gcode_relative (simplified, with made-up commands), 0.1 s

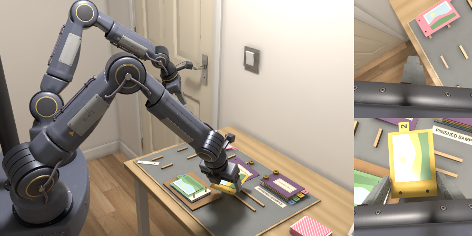R 611 -97 83, 35 35 -87, 71 -70 0, 84. L 569 338 193, 41 11 -90, -20 -96 -21, 0. Base. Camera 270 -1051 805, 17 88 -44, 98 -20 -2

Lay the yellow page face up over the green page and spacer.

T1 G91 G1 X-9.0 Y7.7 Z0.4 A0.1 B0.2 C7.6 S75.0
T2 G91 G1 X0.0 Y0.0 Z0.0 A0.0 B0.0 C0.0 S0.2
